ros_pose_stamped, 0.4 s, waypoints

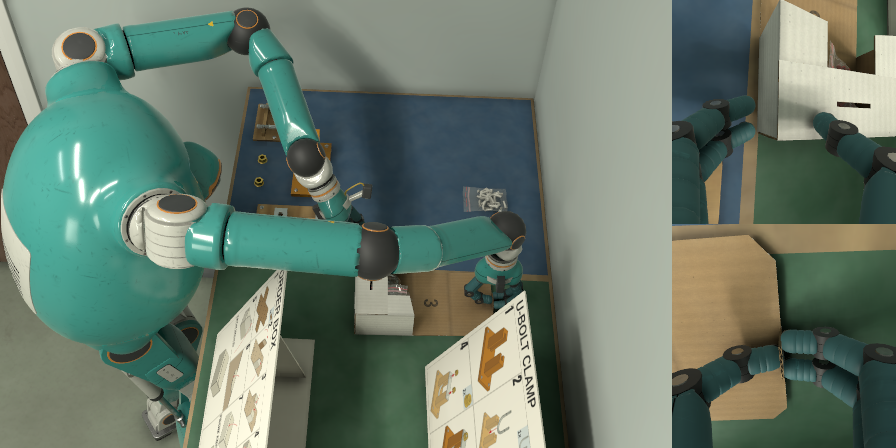R 589 -430 8, 3 -1 -100, 86 -52 3, 0, tips 0 -9 129, 12 5 131, -12 6 131. L 396 -234 78, 25 -51 -82, -50 -80 34, 46, tips 0 32 146, 12 -30 147, -12 -31 147. Base. Camera -184 -1197 1557, 30 55 -78, 88 -48 0
right_pose: {position: {x: 0.5892, y: -0.4296, z: 0.0081}, orientation: {x: 0.871, y: 0.491, z: 0.009, w: 0.010}}
right_gripper: {position: 0.0000}
right_thumb: {thumb_x: 0.0000, thumb_y: -0.0093, thumb_z: 0.1291}
right_index: {index_x: 0.0115, index_y: 0.0053, index_z: 0.1306}
right_middle: {middle_x: -0.0115, middle_y: 0.0056, middle_z: 0.1306}
left_pose: {position: {x: 0.3961, y: -0.2337, z: 0.0777}, orientation: {x: 0.928, y: -0.223, z: 0.191, w: 0.229}}
left_gripper: {position: 0.0455}
left_thumb: {thumb_x: 0.0000, thumb_y: 0.0320, thumb_z: 0.1456}
left_index: {index_x: 0.0115, index_y: -0.0303, index_z: 0.1469}
left_middle: {middle_x: -0.0115, middle_y: -0.0309, middle_z: 0.1465}
base: {forward: 0.0000, left: 0.0000, turn_left: 0.000}

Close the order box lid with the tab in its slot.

right_pose: {position: {x: 0.5812, y: -0.4241, z: 0.0531}, orientation: {x: 0.866, y: 0.489, z: 0.057, w: 0.091}}
right_thumb: {thumb_x: 0.0000, thumb_y: -0.0046, thumb_z: 0.1260}
right_index: {index_x: 0.0115, index_y: -0.0005, index_z: 0.1276}
right_middle: {middle_x: -0.0115, middle_y: 0.0009, middle_z: 0.1284}
left_pose: {position: {x: 0.3961, y: -0.2318, z: 0.0665}, orientation: {x: 0.932, y: -0.225, z: 0.190, w: 0.212}}
left_gripper: {position: 0.0307}
left_thumb: {thumb_x: 0.0000, thumb_y: 0.0250, thumb_z: 0.1452}
left_index: {index_x: 0.0115, index_y: -0.0302, index_z: 0.1470}
left_middle: {middle_x: -0.0115, middle_y: -0.0312, middle_z: 0.1473}
base: {forward: -0.0001, left: 0.0001, turn_left: 0.000}
